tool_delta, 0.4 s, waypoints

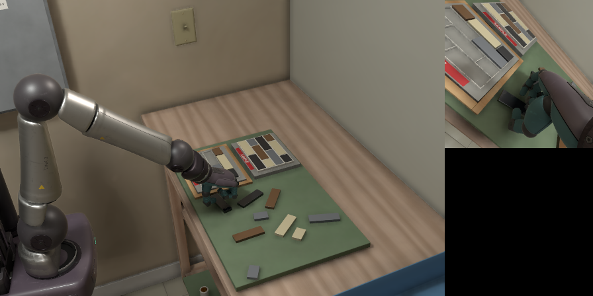R -69 941 1141, 0 100 0, 85 0 52, 15, tips 17 26 106, 17 68 107, 6 43 74, -10 40 66, -21 39 59. Base. Camera 969, -4 56 83, 100 7 0

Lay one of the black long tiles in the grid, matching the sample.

R500499508500500500501t500499501i500500500m500500500r500500500l500500500 B500500500
